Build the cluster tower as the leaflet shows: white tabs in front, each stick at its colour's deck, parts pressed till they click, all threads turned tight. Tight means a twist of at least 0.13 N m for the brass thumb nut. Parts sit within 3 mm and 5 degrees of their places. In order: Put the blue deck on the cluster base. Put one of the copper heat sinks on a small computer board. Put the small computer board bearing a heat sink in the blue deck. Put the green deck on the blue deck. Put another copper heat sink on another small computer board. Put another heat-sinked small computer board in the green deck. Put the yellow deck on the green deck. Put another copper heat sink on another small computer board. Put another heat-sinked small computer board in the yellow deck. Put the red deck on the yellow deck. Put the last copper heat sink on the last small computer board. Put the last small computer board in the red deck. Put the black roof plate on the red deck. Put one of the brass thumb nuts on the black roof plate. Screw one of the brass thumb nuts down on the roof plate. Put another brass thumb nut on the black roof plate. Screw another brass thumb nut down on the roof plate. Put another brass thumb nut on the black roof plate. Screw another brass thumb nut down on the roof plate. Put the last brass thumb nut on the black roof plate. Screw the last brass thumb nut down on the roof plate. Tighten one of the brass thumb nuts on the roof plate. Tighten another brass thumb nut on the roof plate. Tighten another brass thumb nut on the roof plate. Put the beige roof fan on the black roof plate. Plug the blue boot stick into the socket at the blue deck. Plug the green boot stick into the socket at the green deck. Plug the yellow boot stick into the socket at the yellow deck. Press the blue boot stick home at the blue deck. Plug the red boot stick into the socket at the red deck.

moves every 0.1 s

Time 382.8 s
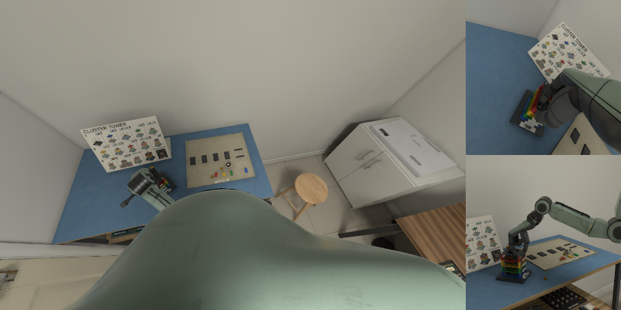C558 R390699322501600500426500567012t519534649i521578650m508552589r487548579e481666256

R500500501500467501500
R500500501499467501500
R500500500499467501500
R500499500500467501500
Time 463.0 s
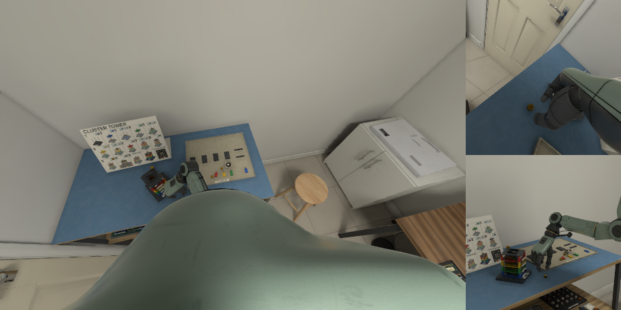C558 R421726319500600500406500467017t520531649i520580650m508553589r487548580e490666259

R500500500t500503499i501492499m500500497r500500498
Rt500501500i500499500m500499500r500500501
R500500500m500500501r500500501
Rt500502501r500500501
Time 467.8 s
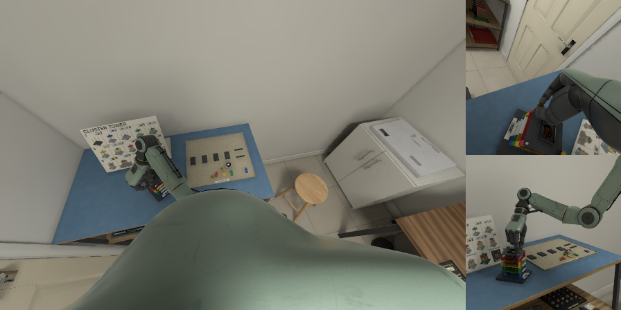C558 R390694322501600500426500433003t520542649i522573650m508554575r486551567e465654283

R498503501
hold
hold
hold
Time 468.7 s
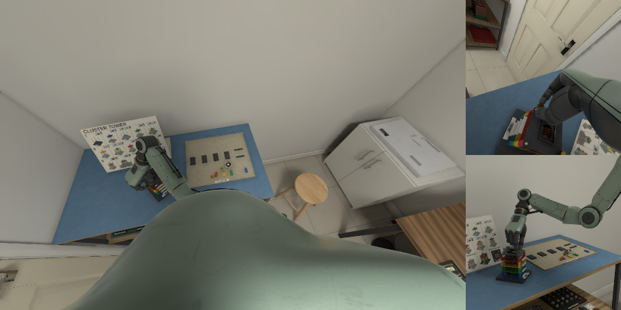C558 R389695323500600500426500433003t520542649i522573650m508554575r486551567e464654283

R501504500501500500500
R502508500503500501500
R501509499
R500507499
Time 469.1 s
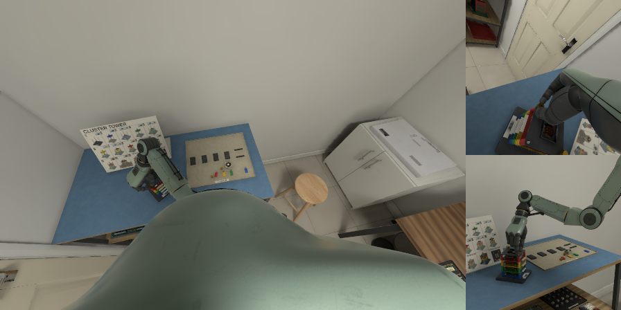C558 R390697323499600503426501433003t520542649i522573650m508554575r486551567e465655282

R500504500
hold
hold
R501500500500508500500
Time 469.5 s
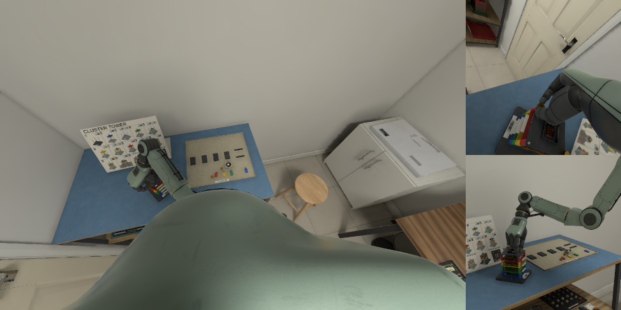C558 R390698323499600503426501433003t520542649i521573650m508554575r486551567e465655282

R501500500500515500500t503512496i502487496r500501500
R501500500500518500500
R501501499500518500500
R501500499500518500500
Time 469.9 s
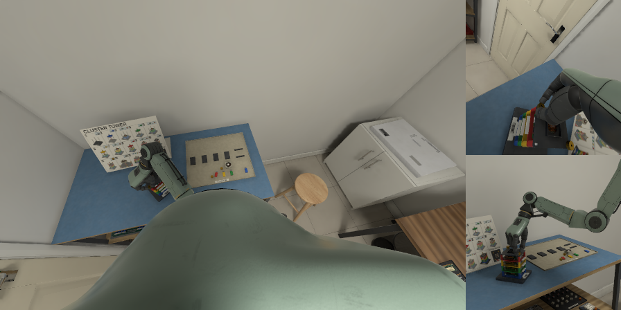C558 R390698323500600503411501454003t520542648i522573650m508554575r486552567e470659277

R501500500500518500500
R501500499501518500500
R501500499501519500500
R501500499500519501500
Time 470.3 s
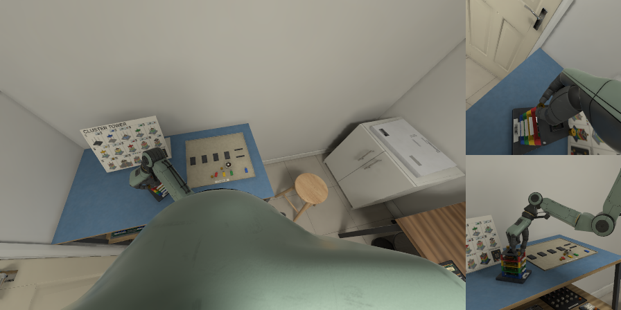C558 R390698323500600503402501481003t520542648i522573650m508554575r486552567e474662270

R501500499500518500500
R500500499501518500500
R500500499500517500500t502509497i501490497
R500500500499510500500t500503499i500497499
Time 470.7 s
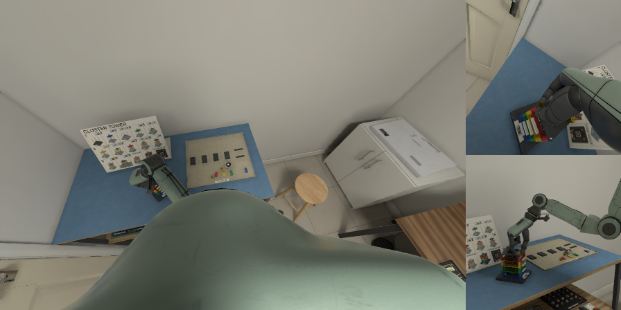C558 R390698322501600502400501508003t520542648i522573650m508554575r486552567e478664265

R499501500498501501500t499500500i500501500
R499501501498485501500t500499500
R499501501499470500500i500501500
R499500501499464499500t501499500i500501500
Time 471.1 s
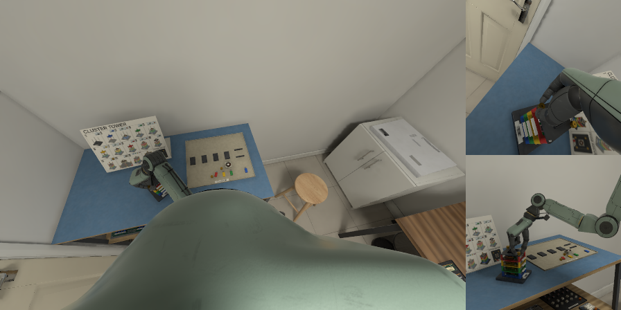C558 R389699322500600500401500488006t520540649i521575650m508554575r486552567e475662270

R499500500500463499500t500502500i500499500m500498514r500497512
R499500500500463500500t500507498i500493498m500498512r500497511
R500499500499466500500t500513497i501488497m500500505r500499504
R499499501499481500500t500514495i501488496m500500496r500500497
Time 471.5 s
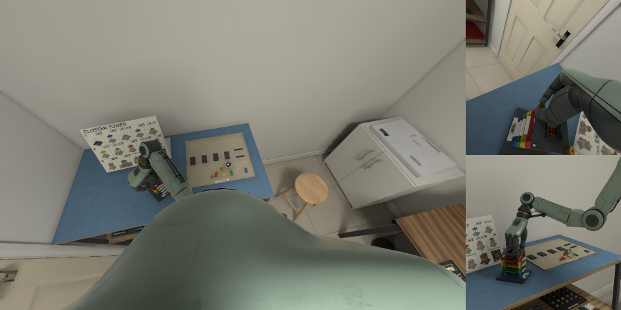C558 R389699322500600501421501438003t521541648i521573649m508552586r487549577e466656281

R499499501499499500500t500513496
R500499500500519500500t500513496i502488496m500500496r500500497
R500499499500535500500m500500496r500501497
R499499500500540500500r500501497
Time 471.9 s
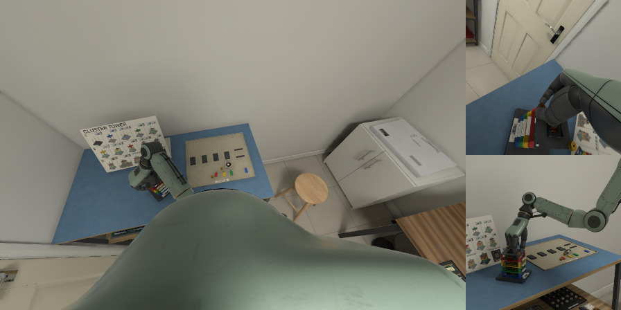C558 R390699322501600500409501459002t520541648i521573649m509552580r487549572e470659276

R499499500501539500500m500500497r500501497
R499499500501538501500
R499499500501536501500m500501498r500501498
R500499501501534500500
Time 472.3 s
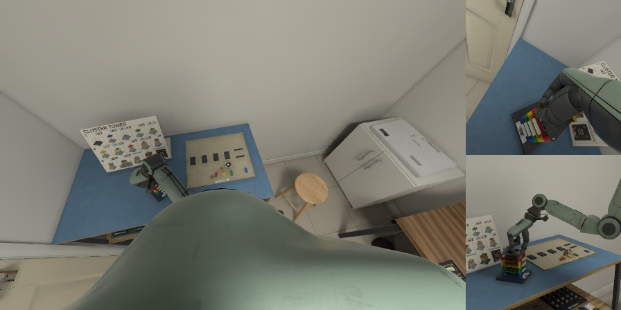C558 R389699322501600499401501515003t520541648i521572649m509553577r487550569e478664264

R500499501501533500500
R500499500501532500500
R500499500501532500500
R500499501501532501500
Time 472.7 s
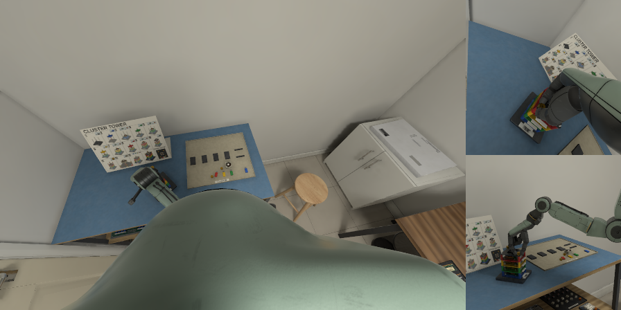C558 R389699322501600500421501561003t520541648i521572649m509553577r487551568e481666258

R500499501500532500500
R500499501500532500500
R500500501501533500500
R500499501501534500500
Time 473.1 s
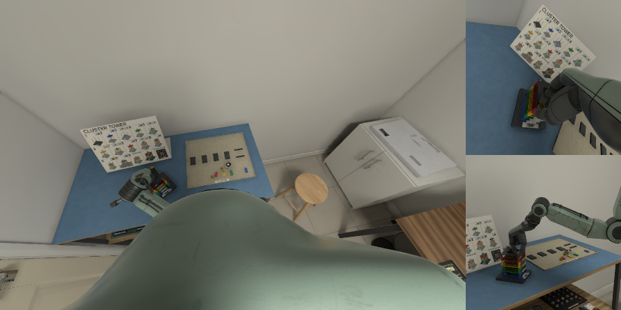C558 R389699322500600500459500591003t520541649i522572649m509553577r487551568e478665256

R501499501500536499500
R501500501499538499500
R500500500500540499500
R501499500500541499500t502514496i501490497m500501499r500501499
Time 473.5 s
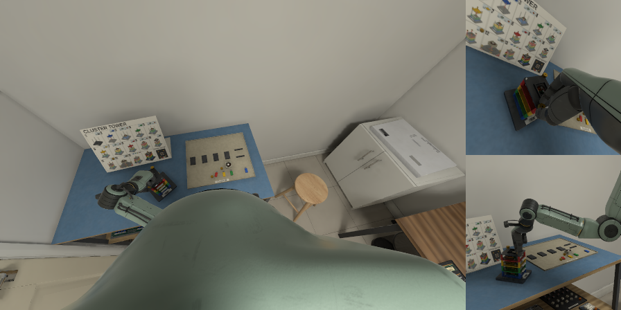C558 R389699322499600500515500599003t519541648i522572649m509553577r487551568e466662258

R501499500499526499500t502508498i501494499
R501499500499492499500t500501500i500499500m500499500r500499500
R502499500500466499500t500499500i500500499m500499501r500499501
R502499500500460500500t500499500
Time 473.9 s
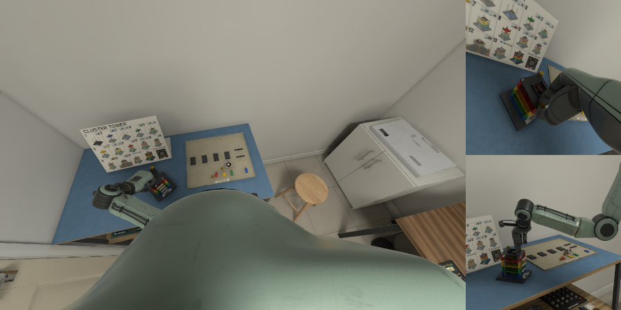C558 R389699322500600500514500599005t520539649i521573650m509553576r487551568e466662258

R502500500500461500500t500499500i500501500
R500501500500463500500i500501500
R500501500500465500500t500498499i500502500
R500501500500466501500
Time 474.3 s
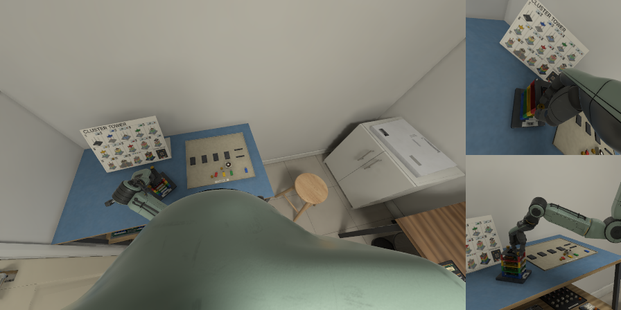C558 R389699322501600500459500591007t520538649i521575649m509553577r487551568e477665256

R501500500499467501500i500501500
R501500500499468501500i500498500
R500500500500468501500t500498501i500500501m500499505r500499504
R500501500500468501500i500501501m500499507r500499506
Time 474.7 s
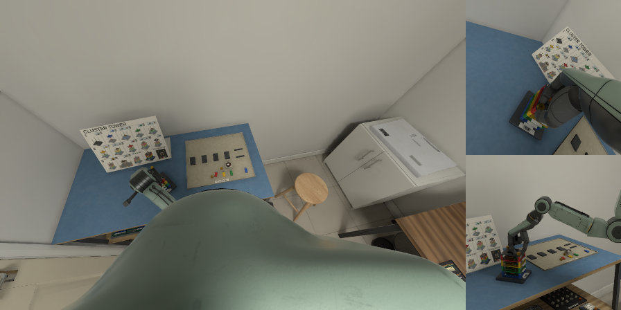C558 R389699322501600500421500561009t520536648i521575649m509553578r487550569e481666257

R500500500499468500500m499500505r500499507
R500500500499467500500i500501500m499500503r500499506
R500500500499466500500i499501500m500500503r500499505
R500500500499465500500i499501500
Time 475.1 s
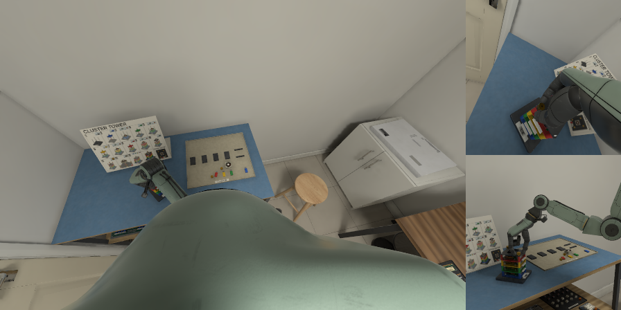C558 R389699322501600501401501516011t520535649i521577650m508552584r487549578e478664264

R500500500499463500500m500500503
R500500500499461500500t500503500i500499500m499501505r500500501
R500500500499460500500t500506500i501495500
R500500500499458500500t500506500
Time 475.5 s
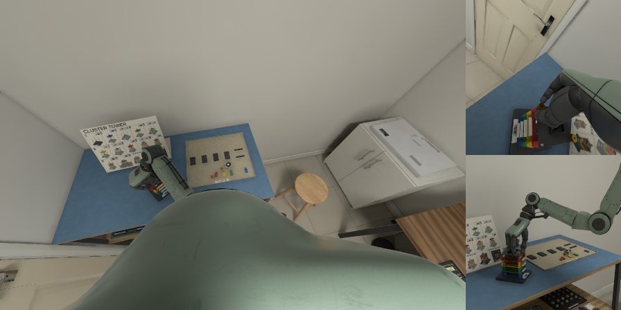C558 R389699322500600501409501459008t520537649i521576650m508552589r487548580e470659276

R500499500499467500500t500506500i501495500
R500499500499486500500t500502499i500499499
R500499500499509500500t500507498i501494498m500500498r500500499
R501500499499529500500t500512496i501489497m501499496r500500496
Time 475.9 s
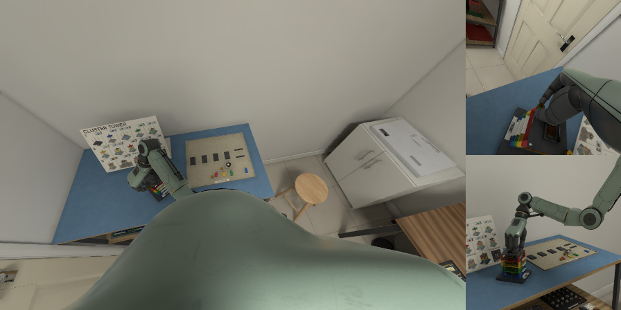C558 R389699322500600500420500440004t520540649i522573650m507553590r487549580e466656281

R501499499500539500500t501515495i502487496
R500499499500540500500m500500496r500500496
R499499500500539500500i502486496m500500496r500500497
R500499500501537500500t503514496m500500496r500500497
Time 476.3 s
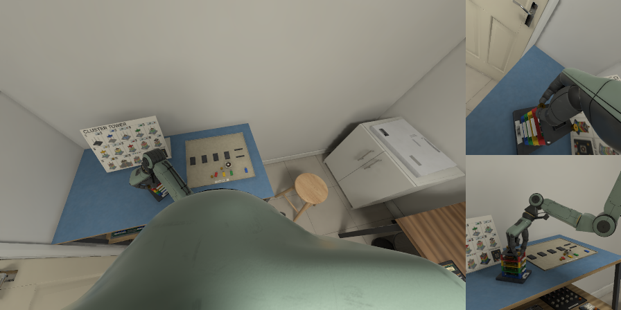C558 R389699322501600499400501495003t519541648i522572650m508553584r487549574e475662269

R500499500501535501500m500500496r500501497
R500499500501534501500
R500499500501533500500m500500496r500501497
R500499500501532500500
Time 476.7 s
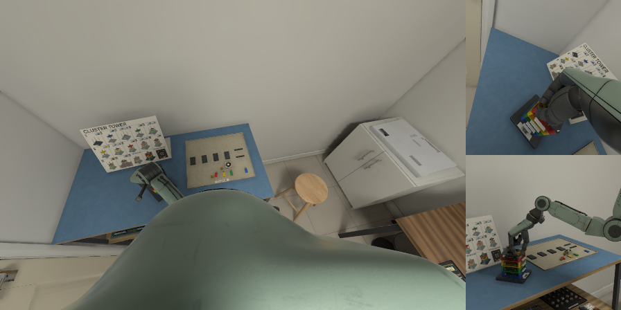C558 R389699322500600499411501545003t519541649i522572650m508553580r487550571e481665259

R500500500501532500500m500500497r500501497
R500499500501532500500
R500499500500532500500m500501498r500501498
R500500500500532500500
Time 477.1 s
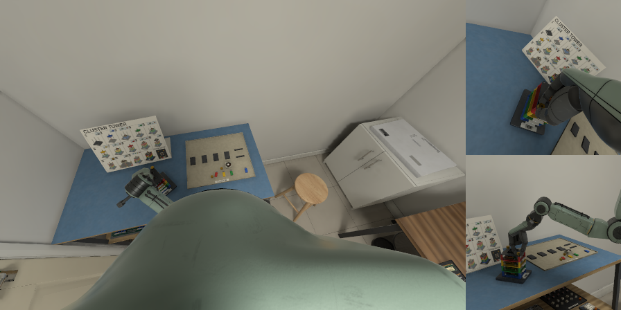C558 R389699322500600500443500582003t520541649i522572650m508553577r487551568e480666256

R500499500500533499500
R500499500500535499500
R500500500500537499500
R500500500500539500500
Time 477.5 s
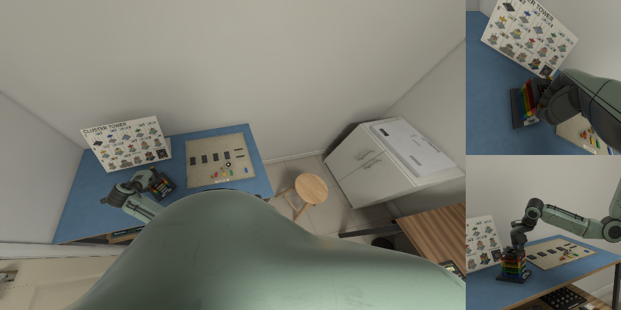C558 R389699322500600500492500600003t520541649i522572650m508554576r487551567e471664257

R500499500500540500500
R500499500500538499500t502512497i501489497
R500499500500510499500t501505499i501496499
R500499500499476499500t500500499i500501500
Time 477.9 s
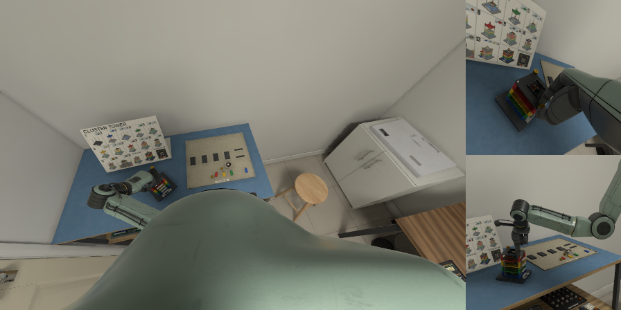C558 R389699322500600501538499593003t519540649i521572650m508554576r487551567e461660260

R501499500499461499500t500499500
R501500500500460500500i500501500
R501501500500462501500t500499500
R500501500500464501500t500498500i500502500
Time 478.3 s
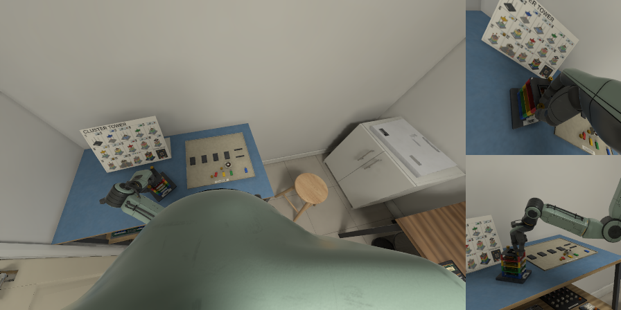C558 R389699322501600500478500597006t520538649i521574651m508554576r487551567e473664257

R500500500500466500500t500496500i499504500m500500502r500499503
R500500500500467501500m500497505r500499506
R500500500500474501500m500499508r500497508
R501500500500488501500m500500505r500498508
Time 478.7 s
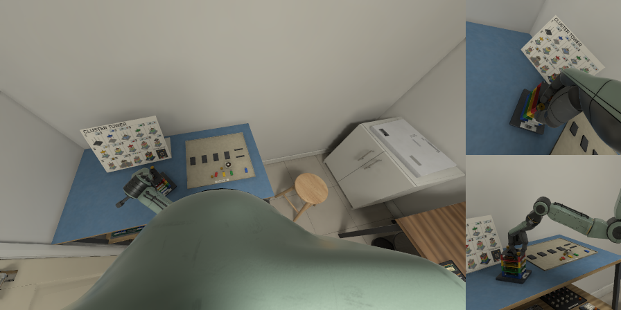C558 R389699323501600501436500577011t520535649i521578651m508551581r487549573e480666256

Rm500500503r500499506
Rm500500503
hold
R500500500499493500500m500500503
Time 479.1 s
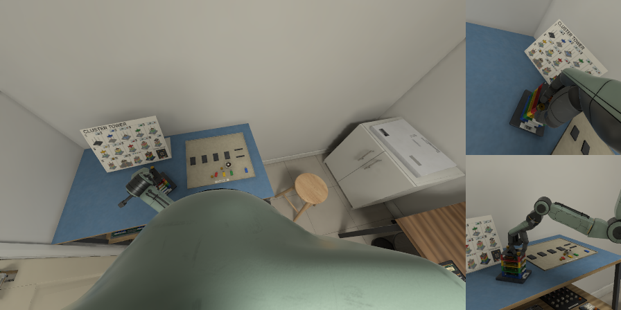C558 R389699322500600501434500575011t520535649i521578651m508552585r487548579e481666256

R500500500499480500500m500500503
R500500501500471500500
R501500501500469500500m499501502
R500500500500468500500m499501502
